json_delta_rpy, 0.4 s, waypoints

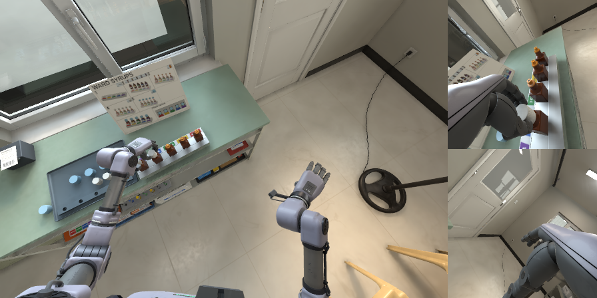R 390 -304 244, 37 -38 -85, 75 -42 52, 96, tips 15 -12 123, 26 105 124, 5 106 125, -16 106 122, -40 102 103. L 461 384 130, 0 0 -100, -95 32 0, 30, tips 15 -24 124, 22 -68 126, 5 -69 125, -11 -40 66, -27 -37 59. Base. Camera 216 6 916, 36 4 -93, 10 -99 0

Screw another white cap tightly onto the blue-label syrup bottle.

{"right": {"position": {"x": 0.1, "y": 0.1, "z": -0.5}, "rotation": {"roll": 0.4, "pitch": 0.6, "yaw": -0.1}, "thumb": {"thumb_x": -0.1, "thumb_y": 0.0, "thumb_z": 0.0}}, "left": {"position": {"x": -0.5, "y": 0.8, "z": -0.3}, "rotation": {"roll": 0.1, "pitch": 0.0, "yaw": -21.1}, "grip": 0.13, "thumb": {"thumb_x": 1.3, "thumb_y": -16.0, "thumb_z": -4.3}, "index": {"index_x": -1.2, "index_y": 8.8, "index_z": -2.7}, "middle": {"middle_x": 0.0, "middle_y": 7.4, "middle_z": -2.4}, "ring": {"ring_x": 0.0, "ring_y": 0.0, "ring_z": -3.0}, "little": {"little_x": 0.0, "little_y": 0.0, "little_z": -2.0}}, "base": {"forward": -0.2, "left": 0.0, "turn_left": 0.0}}
